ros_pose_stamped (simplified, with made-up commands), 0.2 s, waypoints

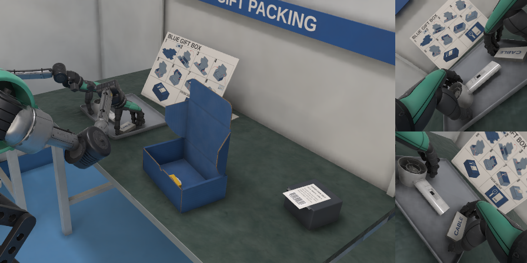R 631 -7 19, 0 0 -100, 100 9 0, 84, tips 15 -3 124, 21 96 125, 4 96 125, -12 96 122, -27 96 107. L 657 165 28, 21 -8 -97, -90 36 -23, 69, tips 15 -5 124, 21 -89 125, 3 -89 125, -12 -89 122, -27 -89 109. Base. Camera -344 -1054 817, 70 51 -49, 62 -78 6
right_pose: {position: {x: 0.6314, y: -0.0067, z: 0.0194}, orientation: {x: -0.673, y: -0.740, z: 0.000, w: 0.003}}
right_gripper: {position: 0.0843}
right_thumb: {thumb_x: 0.0153, thumb_y: -0.0032, thumb_z: 0.1244}
right_index: {index_x: 0.0213, index_y: 0.0962, index_z: 0.1253}
right_middle: {middle_x: 0.0041, middle_y: 0.0961, middle_z: 0.1252}
right_ring: {ring_x: -0.0121, ring_y: 0.0963, ring_z: 0.1216}
right_little: {little_x: -0.0274, little_y: 0.0957, little_z: 0.1067}
left_pose: {position: {x: 0.6568, y: 0.1652, z: 0.0284}, orientation: {x: -0.556, y: 0.823, z: -0.093, w: 0.065}}
left_gripper: {position: 0.0688}
left_thumb: {thumb_x: 0.0151, thumb_y: -0.0049, thumb_z: 0.1243}
left_index: {index_x: 0.0212, index_y: -0.0889, index_z: 0.1254}
left_middle: {middle_x: 0.0035, middle_y: -0.0886, middle_z: 0.1254}
left_ring: {ring_x: -0.0122, ring_y: -0.0892, ring_z: 0.1220}
left_little: {little_x: -0.0270, little_y: -0.0894, little_z: 0.1091}
base: {forward: 0.0000, left: 0.0000, turn_left: 0.000}

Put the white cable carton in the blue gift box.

right_pose: {position: {x: 0.6313, y: -0.0067, z: 0.0195}, orientation: {x: -0.673, y: -0.739, z: 0.000, w: 0.003}}
right_gripper: {position: 0.0808}
right_thumb: {thumb_x: 0.0154, thumb_y: -0.0002, thumb_z: 0.1244}
right_index: {index_x: 0.0213, index_y: 0.0932, index_z: 0.1253}
right_middle: {middle_x: 0.0041, middle_y: 0.0931, middle_z: 0.1252}
right_ring: {ring_x: -0.0121, ring_y: 0.0933, ring_z: 0.1217}
right_little: {little_x: -0.0274, little_y: 0.0927, little_z: 0.1077}
left_pose: {position: {x: 0.6571, y: 0.1653, z: 0.0279}, orientation: {x: -0.556, y: 0.823, z: -0.093, w: 0.066}}
left_gripper: {position: 0.0654}
left_thumb: {thumb_x: 0.0151, thumb_y: -0.0079, thumb_z: 0.1243}
left_index: {index_x: 0.0212, index_y: -0.0859, index_z: 0.1254}
left_middle: {middle_x: 0.0045, middle_y: -0.0856, middle_z: 0.1254}
left_ring: {ring_x: -0.0121, ring_y: -0.0872, ring_z: 0.1220}
left_little: {little_x: -0.0270, little_y: -0.0883, little_z: 0.1091}
base: {forward: 0.0000, left: 0.0002, turn_left: 0.000}
